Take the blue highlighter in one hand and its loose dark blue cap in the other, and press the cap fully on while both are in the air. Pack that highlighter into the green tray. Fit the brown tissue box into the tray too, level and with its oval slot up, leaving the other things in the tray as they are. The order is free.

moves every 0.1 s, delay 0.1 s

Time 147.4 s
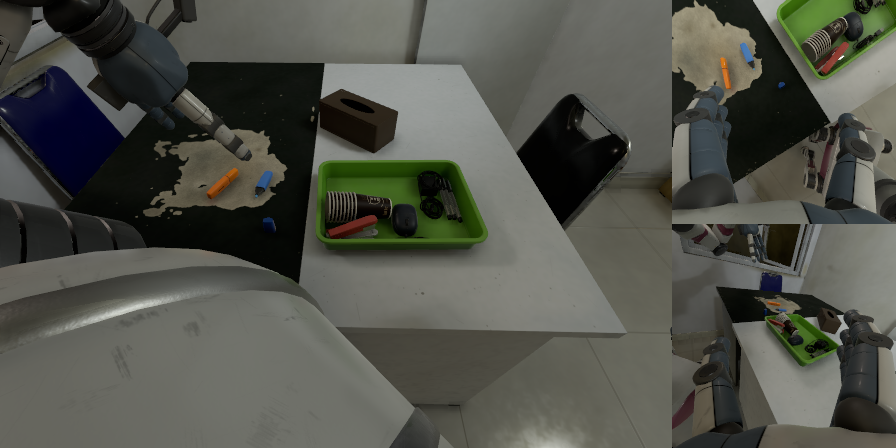C548 R595569295418507557553468579126t500425645i523574647m500574647r477574647e619519202 L452559349524590536578505437126t500576645i523426647m500426647r477426647e380559313

hold
Ri500503499r500503499
Ri500511495r500511495
Ri500520489r500520489
Ri500519489r500519489
Ri500516489r500516489
Ri500511491r500511491
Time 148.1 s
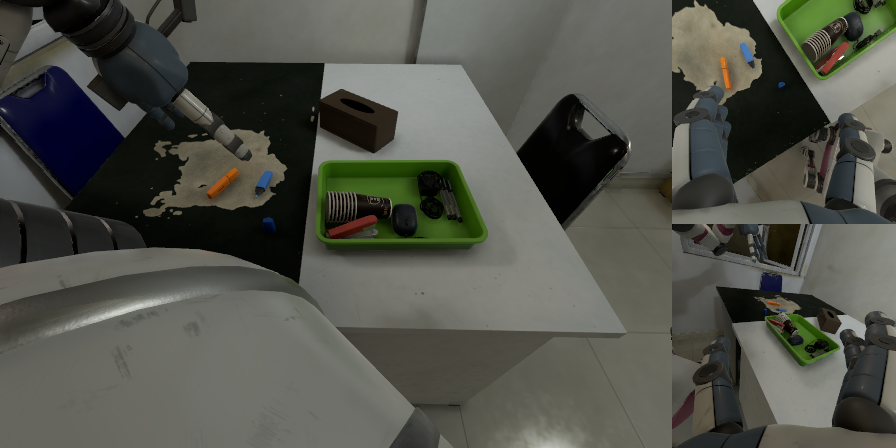C548 R595569295418507557553468579126t500425645i523593636m500574647r477593636e619519202 L452559349524590536578505437126t500576645i523426647m500426647r477426647e380559313

Ri500507494r500507494 L500500500
hold
Lt500499500i500501500m500501500r500501500
L500503503499499500500t500491500i500509500m500509500r500509500
L500508508498498501500t500488500i500512500m500512500r500512500e494493495
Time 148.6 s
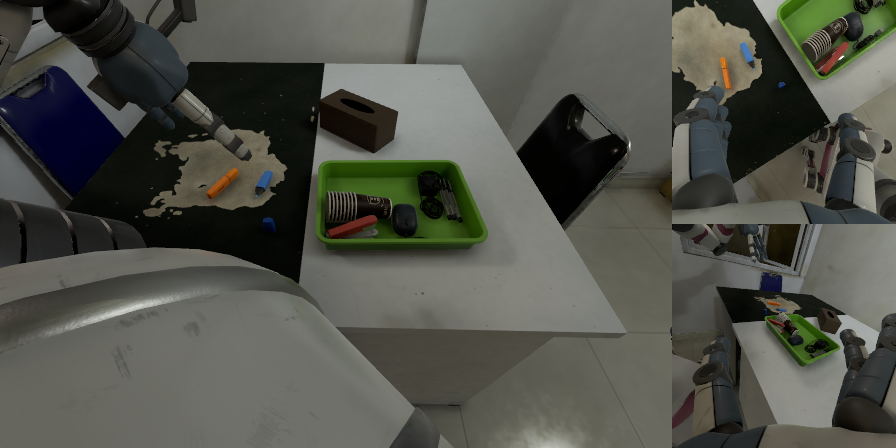C548 R595569296418507557553468579126t500424645i523602629m500574647r477602629e619519202 L452559349524590536578505437126t500575645i523427647m500427647r477427647e380559313

L500516518497496501500t500489500i500511500m500511500r500511500e491485490
L500524527495494502500t500492500i500511500m500511500r500511500e492483494
L500531534493492502500t500493500i500511500m500511500r500511500e500485504
L500535537493491502500t500494500i500511500m500511500r500511500e503489509
L500535538493491503500t500494500i500511500m500511500r500511500
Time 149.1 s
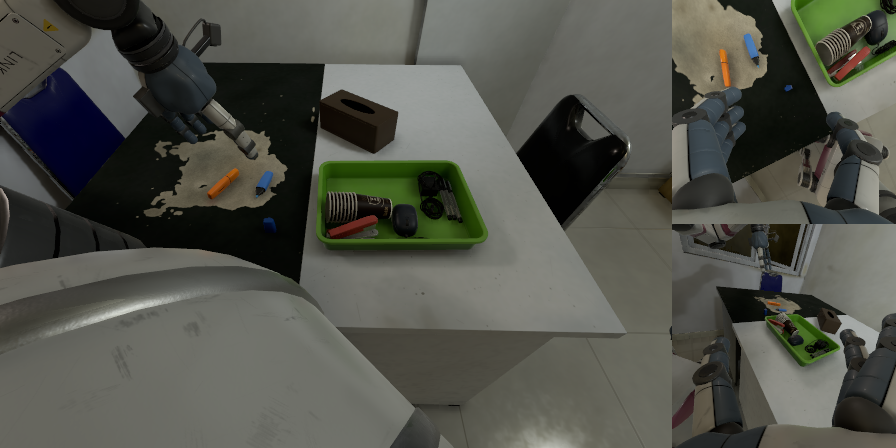C548 R595570295418507557553468579126t500424645i523602629m500574647r477602629e619519202 L451571362517594529584502445096t500560646i523446647m500446647r477446647e378552312

L499534538493491503500t500493499i500511500m500511500r500511500
L499535538493491503500t500492499i500511500m500511500r500511500
L500536539493491503500t500491500i500511500m500511500r500511500
L500535539493491502500t500490500i500512500m500512500r500512500
L500535538494491502500t500489500i500505500m500505500r500505500
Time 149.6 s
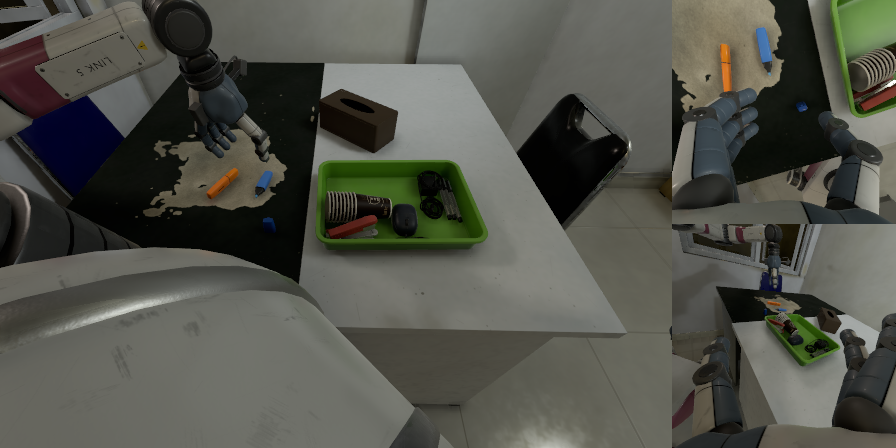C548 R595570296418507557553468579126t500424645i523602629m500574647r477602629e619519202 L451590382508598517591499459070t500550645i523463647m500463647r477463647e383547322

L500535538494491503500t500490500i500505500m500505500r500505500
L500535539493491503500t500490500i500503500m500503500r500503500
L500534538493491503500i500501500m500501500r500501500
L499533537494492502500t500493499i500506499m500506499r500506499
L500527530495493502500t500496500i500501500m500501500r500501500
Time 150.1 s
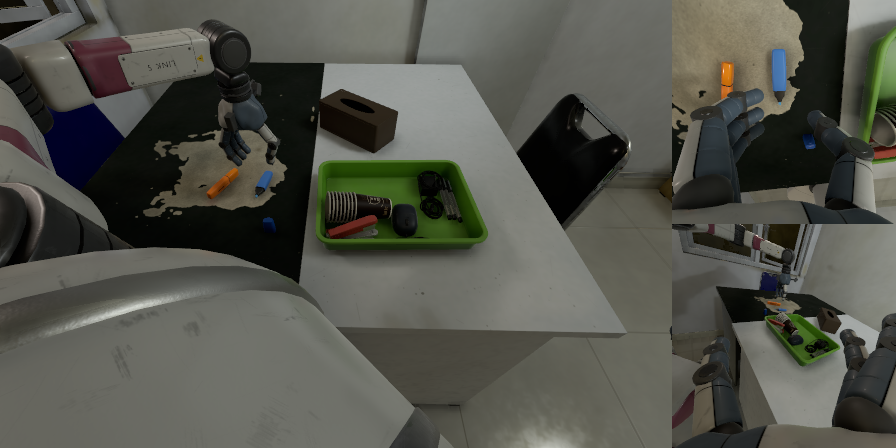C548 R595569296418507557553468579126t500424645i523602629m500574647r477602629e619519202 L451609401502600504597499475050t500537645i523469647m500469647r477469647e396542337

L500519521497495502500t500494499i500503499m500503499r500503499
L500510512t500486497i500506499m500506499r500506499
L500503505500499500500t500498500i500499500m500499500r500499500
hold
hold
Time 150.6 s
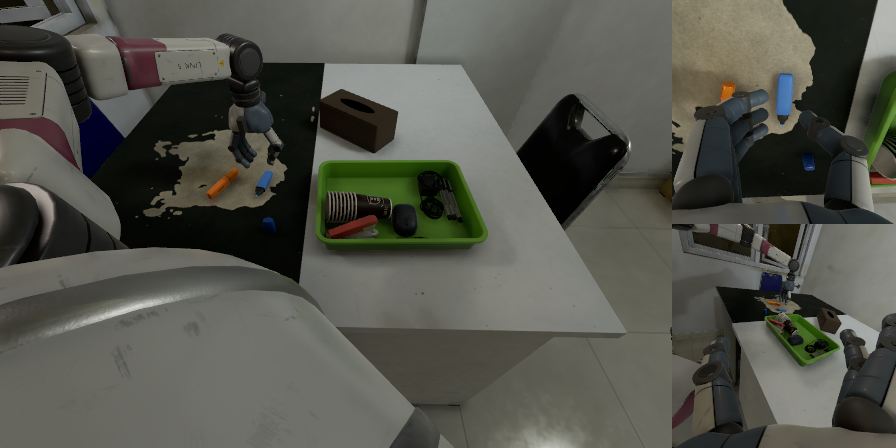C548 R595569296418507557553468579126t500424645i523602629m500574647r477602629e619519202 L451616409500600500598500481037t500528644i523473646m500473646r477473646e407540345

L500501500t500500501i500501500m500501500r500501500
L500506500t500497500
L500514499t500492498i500504499m500504499r500504499
L500523499t500497499i500501500m500501500r500501500
L499529499501500500500t500501500
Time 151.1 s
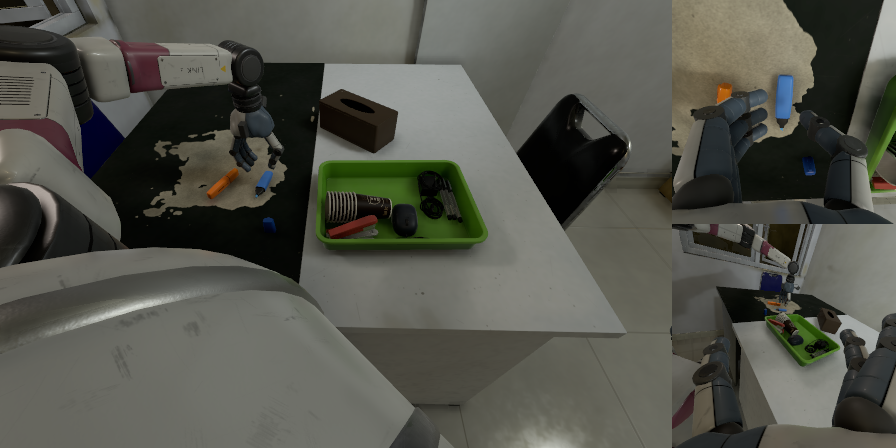C548 R595569296418507557553468579126t500424645i523602629m500574647r477602629e619519202 L451620409500600500598500481035t500526644i523474646m500474646r477474646e407541346

L499527499
L500521499
L500514499
L500508500
L500504500
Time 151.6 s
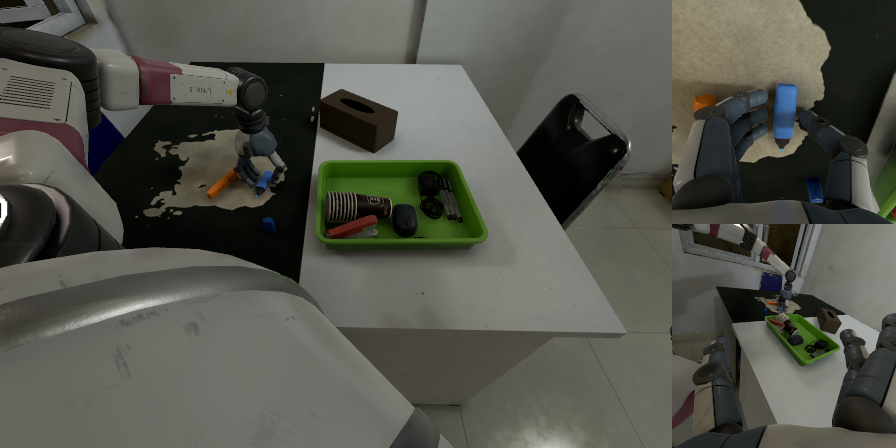C548 R595569296418507557553468579126t500424645i523602629m500574647r477602629e619519202 L450631409500600501598500481037t500528645i523473646m500473646r477473646e410542347

hold
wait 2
L500502500
L500503500499500499500
Lt500501501
Lr500500501
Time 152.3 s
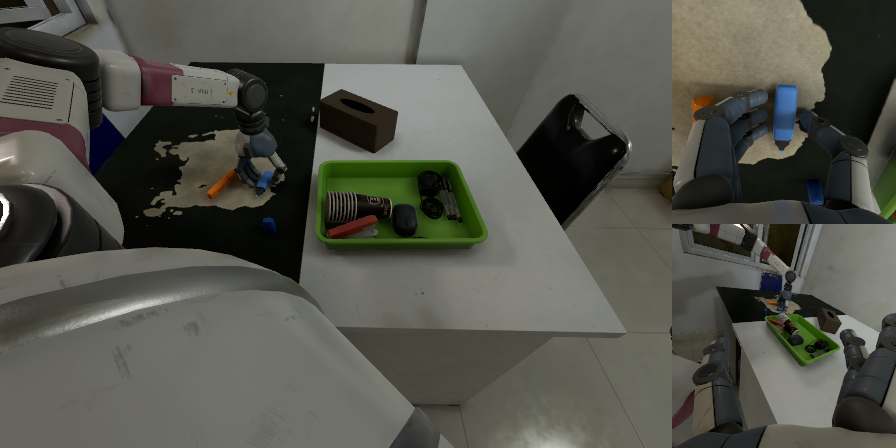C548 R595569296418507557553468579126t500424645i523602629m500574647r477602629e619519202 L450631409500600500598500481038t500528645i523473646m500473646r477473646e410542348

Lm500500501
hold
Lt500501500
Lt500496500i500504500m500504500r500504500
Lt500495500m500505500r500505500
Li500505500
Lt500494500i500504500m500505500r500505500
Lt500494500i500504500m500505500r500505500
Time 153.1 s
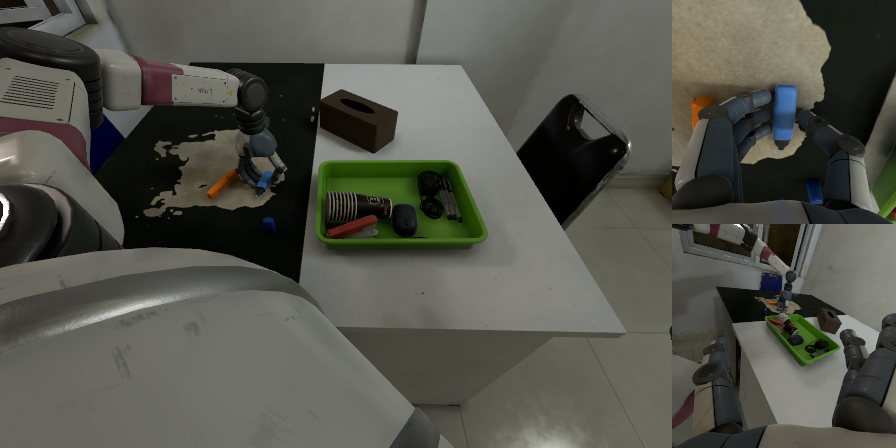C548 R595570296418507557553468579126t500424645i523602629m500574647r477602629e619519202 L451631409500600500598500481031t500526645i523477646m500477647r477477647e410542348

Lt500499499i500499500m500501500r500501500
Lt500488496i500505499m500506499r500506499
Lt500479492i500511497m500510497r500511497
Lt500476489i500513496m500512496r500513496
L500498500t500484494i500509498m500510497r500510497
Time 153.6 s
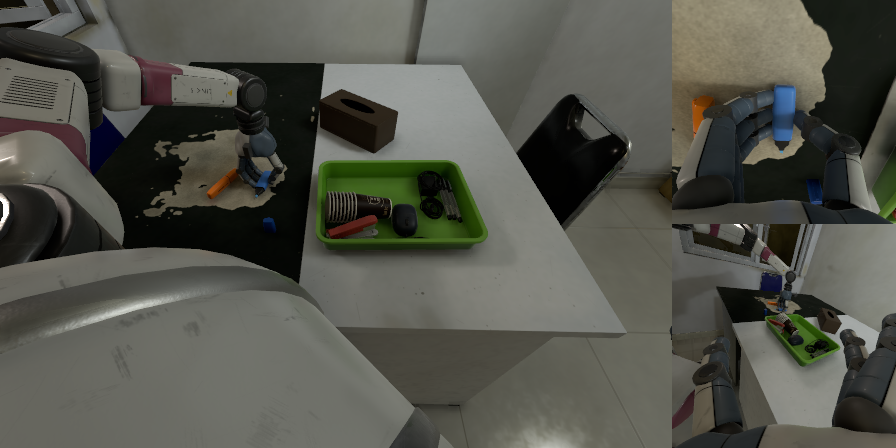C548 R595569296418507557553468579126t500424645i523602629m500574647r477602629e619519202 L450631409500600500598500481020t500518644i523482646m500481646r477481646e410542348

L501492499t500486494
L504481497500502500500t500487495m500509497r500509497
L509473494500504500500t500488496i500508498
L519470488500508500500i500507498m500508498r500508498
L529470481500513500500t500489496r500507498
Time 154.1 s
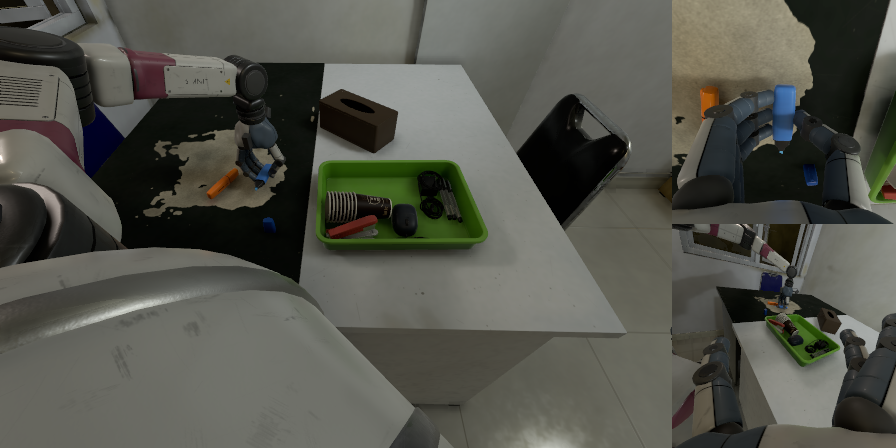C548 R595569296418507557553468579126t500424645i523602629m500574647r477602629e619519202 L453623407500600500597500477020t500519644i523482646m500481646r477481646e408541346

L536470476500516500500t500489496i500506498m500507498
L538471474500517500500t500490496i500505498m500506498r500506498
L539472473500518500500t500491497
L540472474499518500500
L541474473499518500500
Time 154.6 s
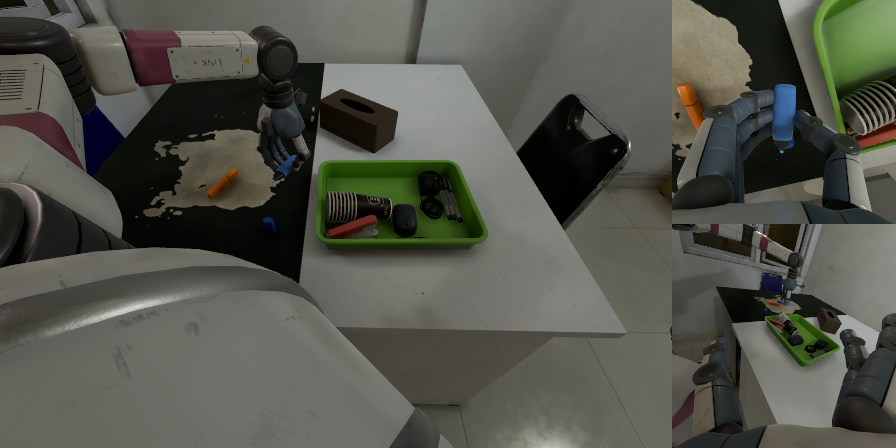C548 R595569296418507557553468579126t500424645i523602629m500574647r477602629e619519202 L472607394500600501586500449020t500519644i523482646m500481646r477481646e408538346

L541478473499518500500i500504499r500505499
L542484472499519500500
L543488472499519500500t500491497m500505499
L543490471500519500500
L543491471500520500500t500492497e529494511
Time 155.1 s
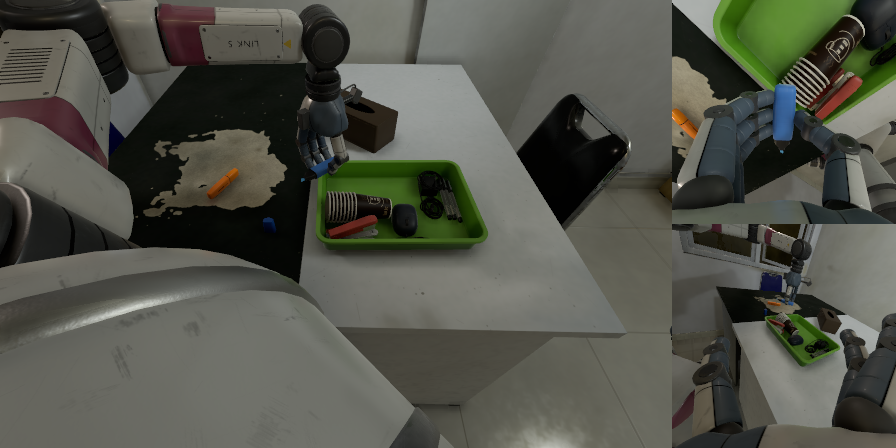C548 R595569296418507557553468579126t500424645i523602629m500574647r477602629e619519202 L495598379500600500563500423021t500519644i523482646m500481646r477481646e419533351

L543492471499520499500
L543494472499519499500
L543497472500519500500t500493498
L543500471500519500500r500504499
L543503471499519500500
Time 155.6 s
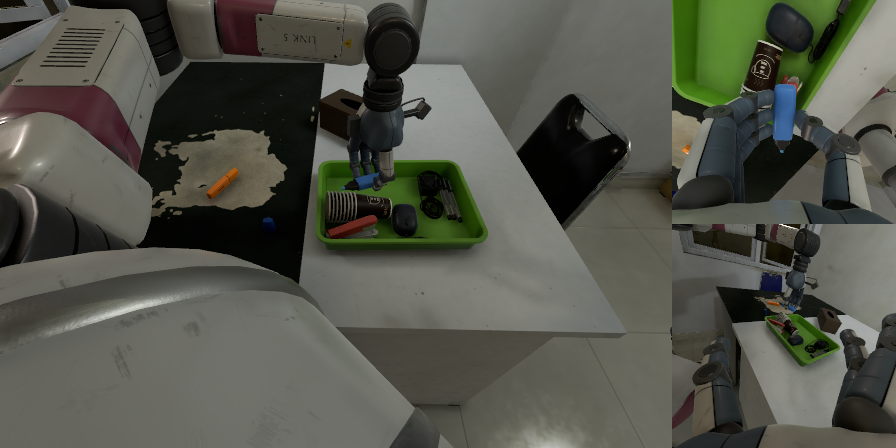C548 R595569296418507557553468579126t500424645i523602629m500574647r477602629e619519202 L518594363499600500532501405021t500519644i523482646m500481646r477481646e437529357

L543505471499519499500
L543506471500519499500i500503499m500504499
L542507471500519500500t500493498
L542509472500519500500e545505497
L542513473500519499500t500494498
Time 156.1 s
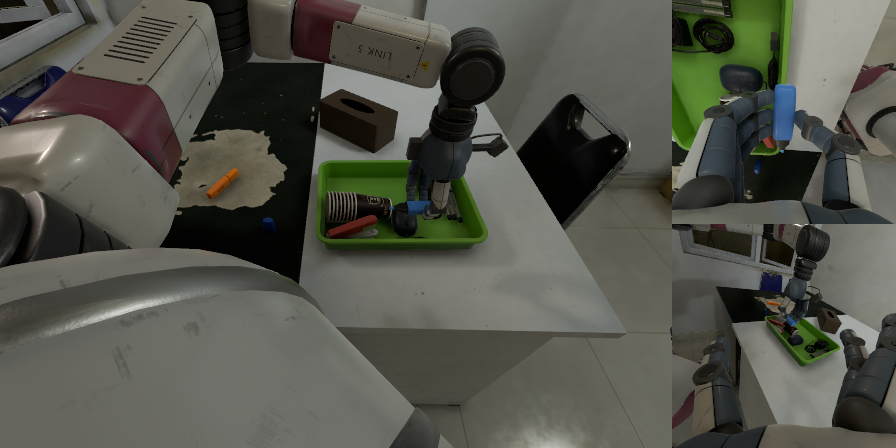C548 R595569296418507557553468579126t500424645i523602629m500574647r477602629e619519202 L541597348499600500497500400021t500520644i523482646m500481647r477481646e460527358

L542519473500519499500
L541523472500519499500r500503499
L541526472500518499500
L540527473500518499500
L539527474500518500500
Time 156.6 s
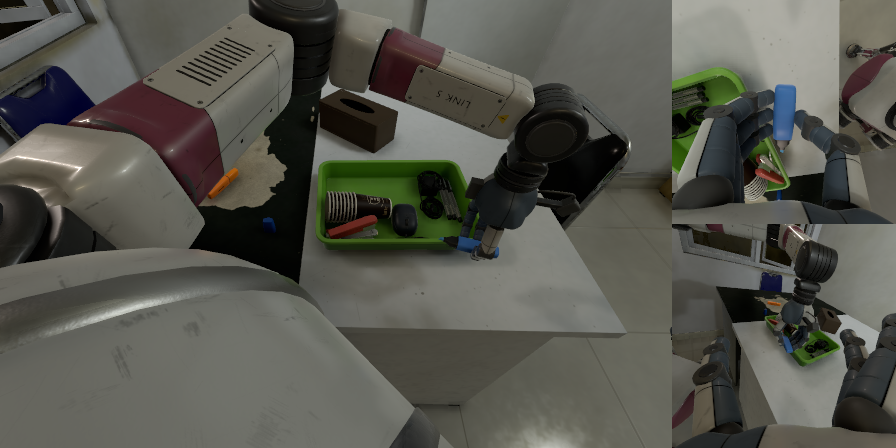C548 R595569296418507557553468579126t500424645i523602629m500574647r477602629e619519202 L563609333500600500463500407021t500520645i523482646m500481647r477481646e485532353

L537528476500517500500
L529530482500513499500
L519533488500508499500
L509531495500504499500
L503527498
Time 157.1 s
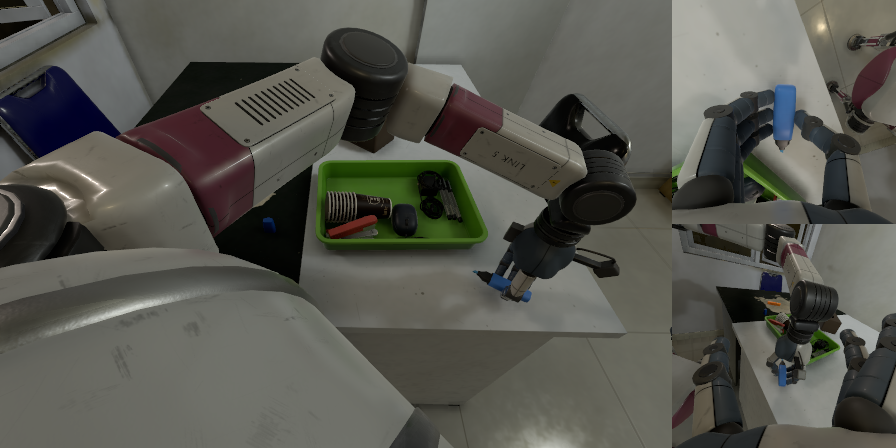C548 R595569295418507557553468579126t500424645i523602629m500574647r477602629e619519202 L578625323499600499442499418021t500520645i523482646m500481647r477481646e504542343

L500517500
L499509501
L500503501
hold
hold
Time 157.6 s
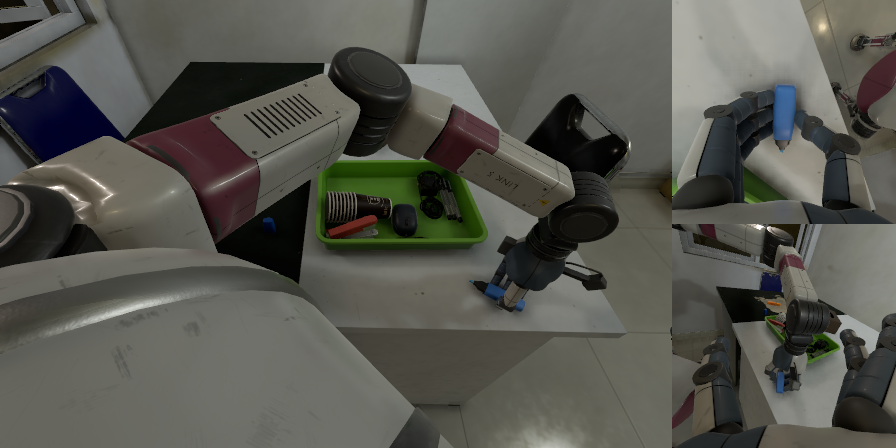C548 R595569296418507557553468579126t500424645i523602629m500574647r477602629e619519202 L578631323500600500442500419021t500520645i523482646m500481647r477481646e505547342

Rt500504500m500496500 Lt500496499i500502499m500503499
Rt500512500m500488500 Lt500499500i500501500m500501500r500501500
Lt500501500i500499500m500499500r500499500
Rt500510499m500490499 Lt500502500i500498500m500498500r500498500
Rt500508499m500489499 Lt500503500i500496500m500496500r500496500
Rt500507500m500489500 Lt500504500i500495500m500495500r500495500
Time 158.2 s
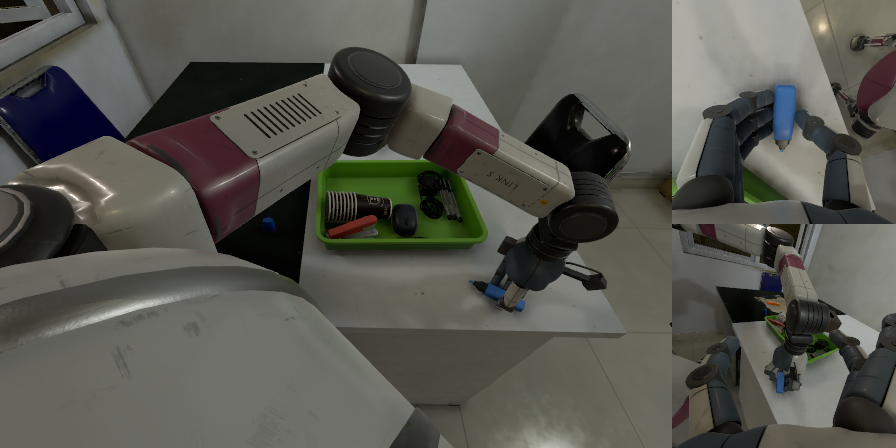C548 R595569296418507557553468579104t500438645i523602629m500559647r477602629e619519202 L578631323500600500442500419025t500522645i523480646m500480647r477480647e505547342

Rt500506500m500488500 Lt500508500i500492500m500492500r500492500
Rt500507500m500487500
Rt500508500m500488500
Rt500508500m500488500 Lt500503500i500498500
Rt500509500m500489500
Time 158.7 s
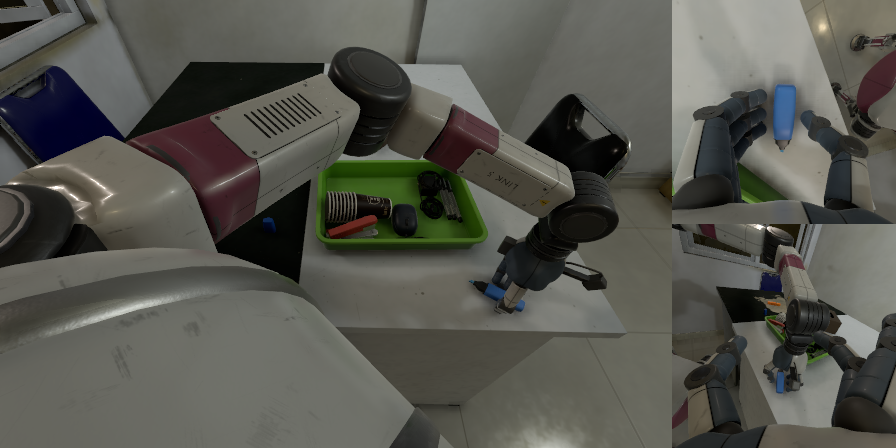C548 R595569296418507557553468579076t500447645i523602629m500541647r477602629e619519202 L578631323500600500442500419040t500529645i523472646m500471647r477471647e505546342

Rt500509500m500495500 Li500499500
Rt500509500m500495500
Rt500509500
Rt500510500
Rt500502499m500495499
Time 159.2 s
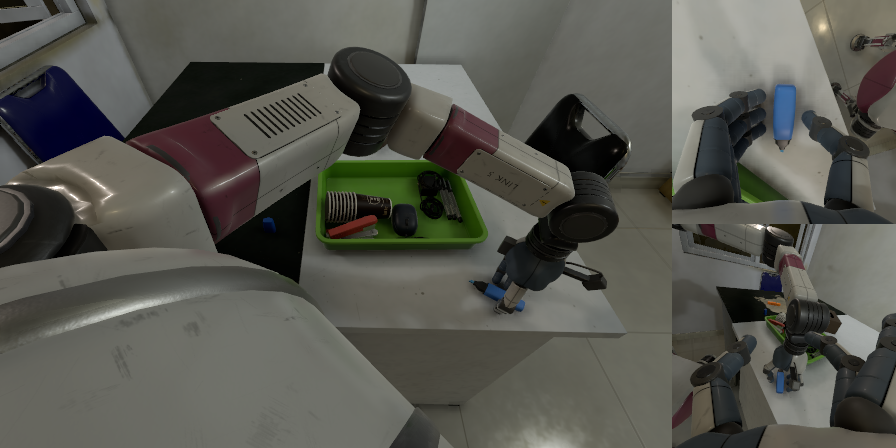C548 R595569296418507557553468579055t500459645i523602629m500532647r477602629e619519202 L578631323500600500442500419042t500530645i523471646m500471647r477471647e505546342

Rt500511498i500497503m500482495r500497503
Rt500505500i500501500m500501500r500501500
Rt500502500m500503501
Rt500501500m500509502 L500496500
Rt500501500 L499490500
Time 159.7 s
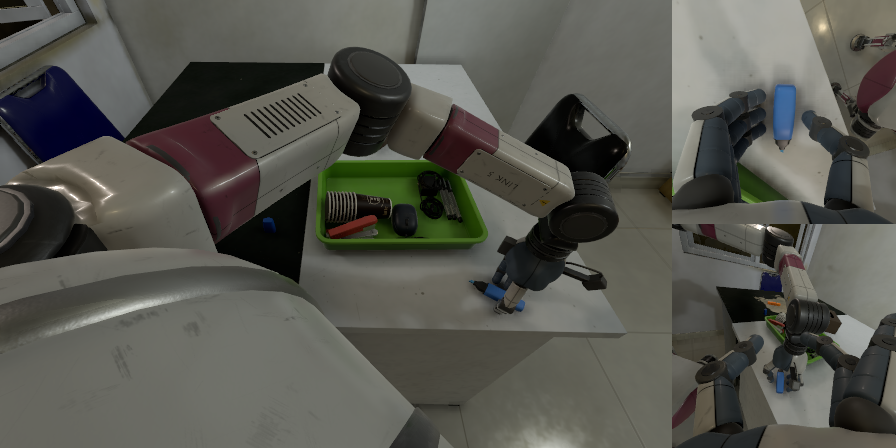C548 R595569296418507557553468579043t500466645i523602630m500527646r477602630e619519202 L578631323500600500442500419042t500530645i523471646m500471647r477471647e505547342

L497482501500498500500
L492477503501496499500
Ri500502498r500502498 L482479506501491498500
L476484508501487498500
Re504510491 L482492506500491499500
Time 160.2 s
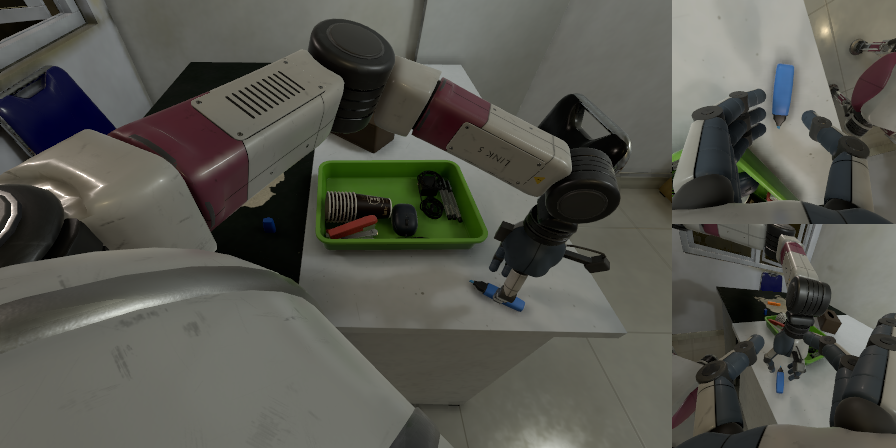C548 R595569296418507557553468579045t500467645i523601631m500530646r477601631e619519202 L573621325502600501450502414042t500530645i523471646m500471647r477471647e500540345

Re508522483 L493497502500497500500
Re508526480
Re506526482 L501500500
Re505526484 Le500504500
Re504526486
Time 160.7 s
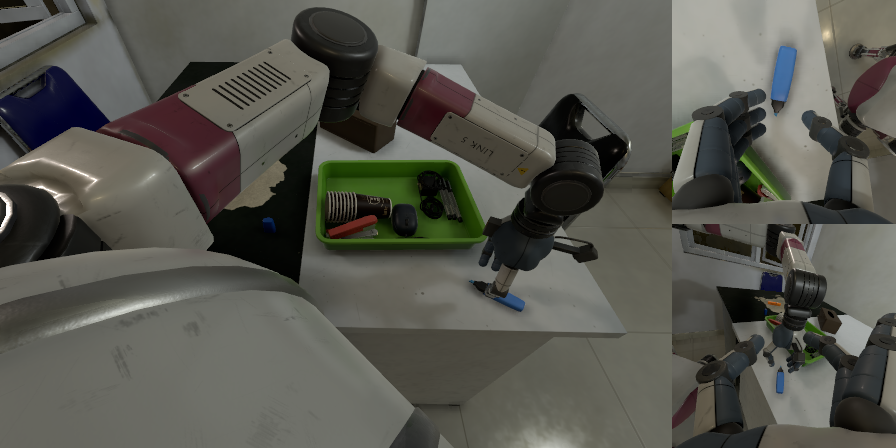C548 R595569296418507557552468579045t500467645i523601631m500530646r477601631e622529195 L570620326503600501455502411042t500530645i523471646m500471647r477471647e496538348

Re503527489
Re501527489
Re500527491
Re499526492
Re498527494
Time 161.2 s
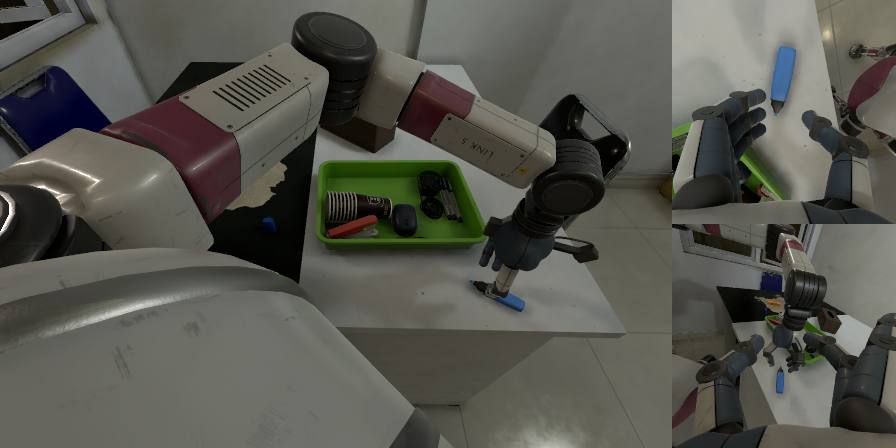C548 R595569296418507557552468579045t500467645i523601631m500530646r477601631e623543189 L570620326502600501454502411042t500530645i523471646m500471647r477471647e496539348

Re497527495
R499501501500500500500e497523497 L495498502500497499500
R498505505498501498500e498512502 L482495506501490498500
R496511511496501496500 L469491511502484497500
R492518519493502492500 L463489512502482497500
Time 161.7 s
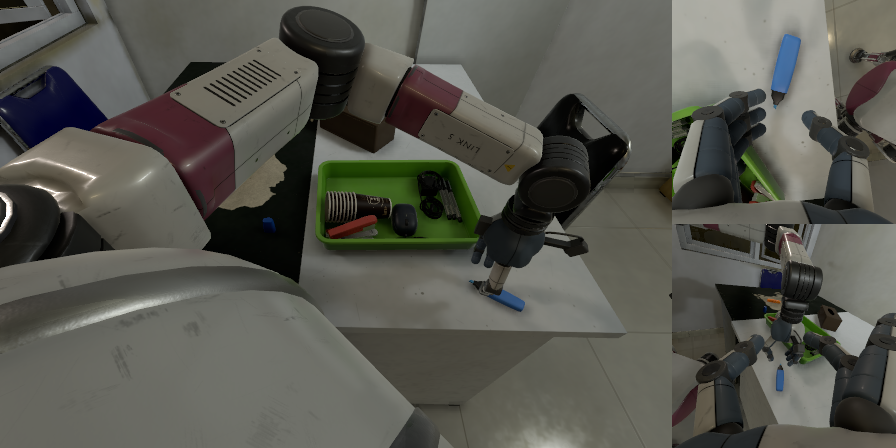C548 R595571297419510558552469579045t500467645i523601631m500530646r477601631e621555187 L565619327504600503463504407042t500530645i523471646m500471647r477471647e492538350

R490527526490503489500 L463490512501481497500
R490531530488503488500 L464491513501481497500
R489531530487503487500 L464492513501481497500
R489529527487503487500 L463493512501481497500
R490528524488504486500 L463494512502481497500
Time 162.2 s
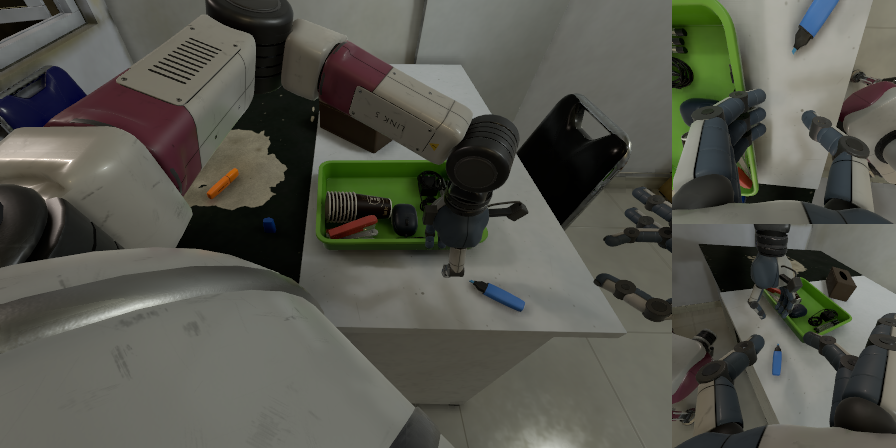C548 R590586311426537556550475583045t500467645i523601631m500530646r477601631e621550200 L546614334509599508498508400042t500530645i523471646m500471647r477471647e471533357

R490527523488504486500 L464495512502481498500e461501504
R490526521488503487500 L464495512501481498500
R491525519487503487500 L464495512501481497500
R491523516487504486500e489481531 L464495512502481497500
R491521514488504486500e487480530 L464496512502482497500
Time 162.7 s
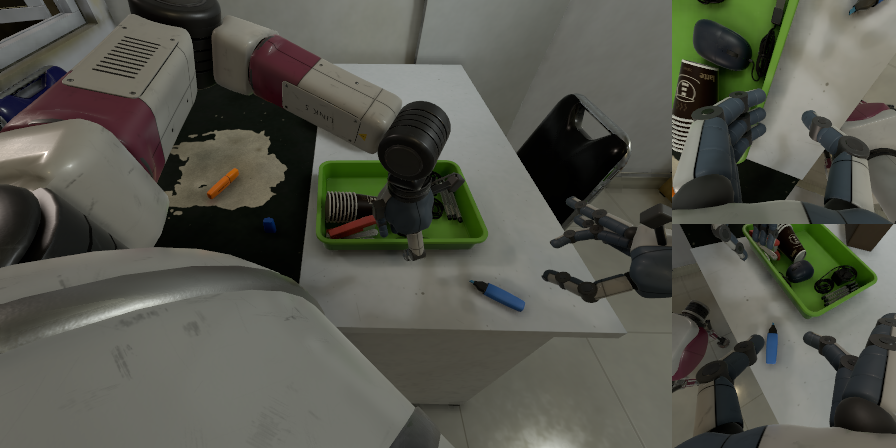C548 R585601322441565548550482585045t500467645i523601631m500530646r477601631e617541216 L526611341511598514533510406042t500530645i523471646m500471647r477471647e449533359

R491520511488503487500 L464497512502482497500
R492517510488503487500 L464497512501481497500
R492515507488503487500 L464498512501481498500
R492513505487503487500 L464499512502481498500
R493512503487503487500 L464499512502481497500
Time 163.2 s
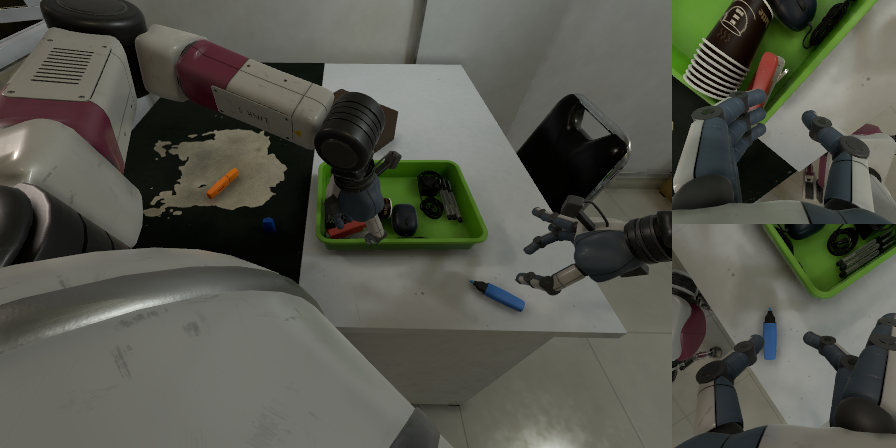C548 R581611327461585534551489585045t500467645i523601631m500530646r477601631e608530233 L507609347511597521563510423042t500530645i523471646m500471647r477471647e427535355

R493510502488503486500 L464499512502481497500
R493508500488503486500 L464500512502481497500
R494505497488503487500 L465501512502481497500
R494503495488503487500 L464502512501481497500
R494501495488503487500e473492520 L464502512501482497500
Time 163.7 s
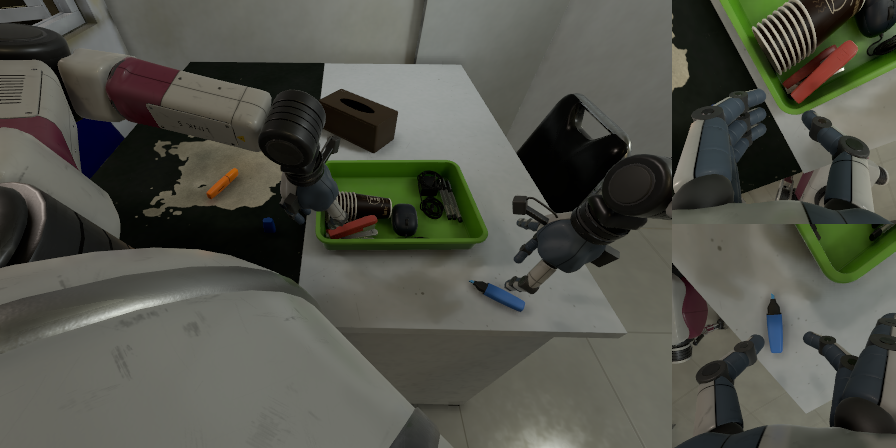C548 R578616326484598515554496584045t500467645i523601631m500530646r477601631e594521247 L488609354508596528586507450042t500530645i523471646m500471647r477471647e406540345

R495501495489503489500e475495517 L464503513502482497500
R496501496492502492500e481497513 L465504513502481497500
R498500497495501495500 L465504512502481497500
L466504511502482497500
L470503511502484498500e481502477
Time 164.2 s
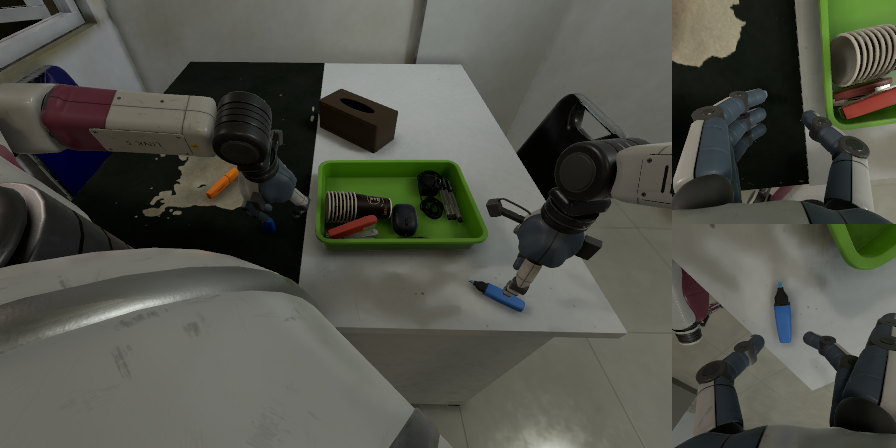C548 R576616324500600500557500582045t500467645i523601631m500530646r477601631e583518255 L468611361504595532598502482042t500530645i523471646m500471647r477471647e389545330

L478503508501488499500e488501485
L486502505501492499500e493501490
L494501502
hold
hold
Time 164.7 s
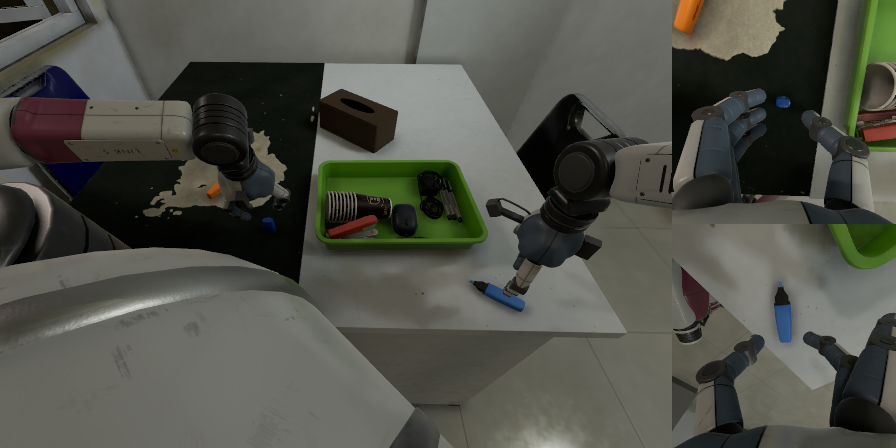C548 R577616324500600500557500582045t500467645i523601631m500530646r477601631e582518255 L460612364501594535600499498042t500530645i523471646m500471647r477471647e383547322

hold
Lt500501500i500498501m500499500r500498500
L500500500t500509503i500485503m500491502r500488502
Lt500525504i500463501m500476503r500466502
Lt500535502i500439488m500463501r500439489
Lt500536497i500448484m500465497r500445484
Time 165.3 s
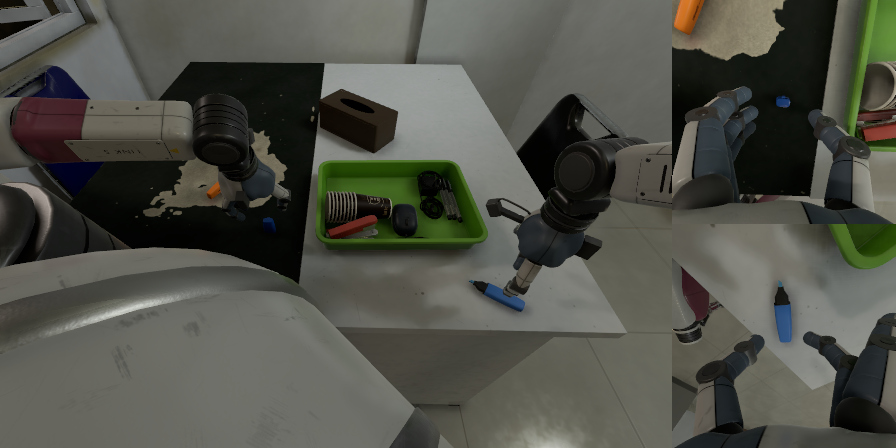C548 R577616324500600500557500582045t500467645i523601631m500530646r477601631e582518255 L460612364501594535600500498072t500545649i523445650m500455650r477448650e383547322

Lt500526495i500466483m500478496r500463482
Lt500514496i500483488r500483488
Lr500494495
Lr500496496
R500502500t500501500i500502498m500499500r500502498 L500502500t500495499m500506500r500498498
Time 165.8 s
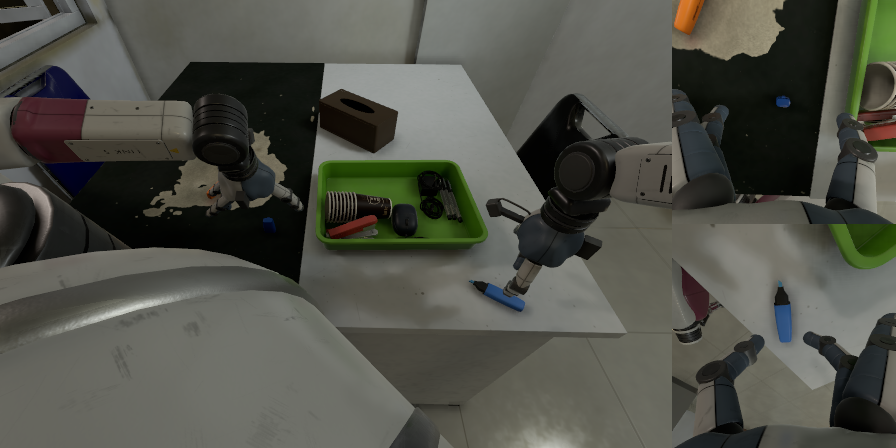C548 R577616324500600500557500582045t500467645i523601631m500530646r477601631e582518255 L460612364501594535600500498126t500574645i523398630m500427646r477399631e383547322

R500508500t500508499i500500499m500488498r500500499 L500507501t500488500m500512500
R499516500500500499500t500504500i500502498m500497500r500502498 L500515503t500488500m500512500
R500526500500499499500t500510498i500501499m500486497r500501499 L500525504t500490500m500511500
R500530501t500500501m500503501 L501529505t500493500m500511500
R500527500i500504496r500504496 L501526504t500494500m500511500
